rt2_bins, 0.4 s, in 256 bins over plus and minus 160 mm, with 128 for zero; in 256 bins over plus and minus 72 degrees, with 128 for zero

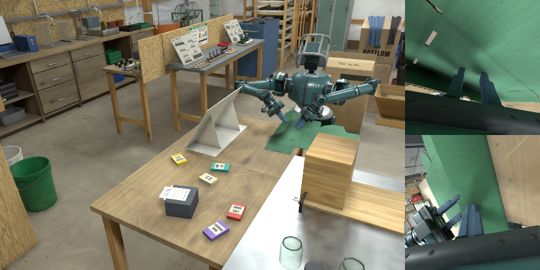R 484 -27 843, 10 74 -67, -7 -66 -75, 0. L 481 52 818, 36 -49 -79, 81 59 0, 30. Base. Camera 2272 486 1696, -75 -47 -46, -51 86 -4

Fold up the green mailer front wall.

0 128 128 128 128 128 128 254 128 128 128 128 128 128 184 128 128 128
